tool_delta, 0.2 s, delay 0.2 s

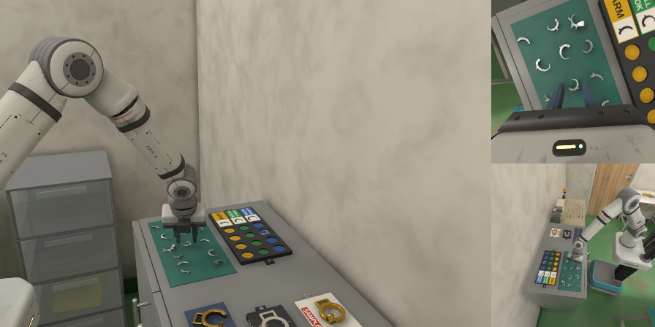R -155 572 971, -3 92 39, 99 -1 11, 35. Base. Camera 599, 1 34 94, 100 -2 0

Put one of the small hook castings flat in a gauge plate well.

R495500513501501499497
